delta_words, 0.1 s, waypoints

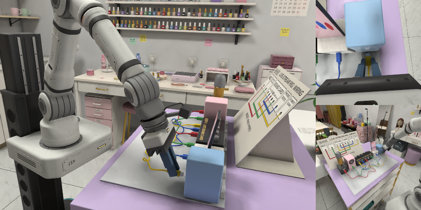R 52 356 528, 38 92 -10, -28 1 -96, 16. Camera 412, 1 32 95, 100 -3 0

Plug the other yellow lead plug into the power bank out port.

R right 2 down 2 near 1 tipaway 0 close 16
